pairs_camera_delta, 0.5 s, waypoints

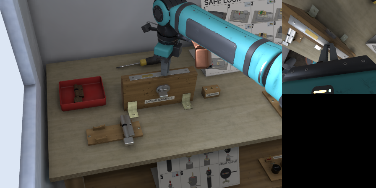R 82 -79 1054, -1 73 68, 43 -61 67, 8. Base. Camera 800, 2 -73 -68

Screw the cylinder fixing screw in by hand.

position x=+0 y=-1 z=+0 rotation rx=-0.5 ry=+3.3 rz=+3.6 grip=+12 | base forward=+0 left=+0 turn_left=+0.0
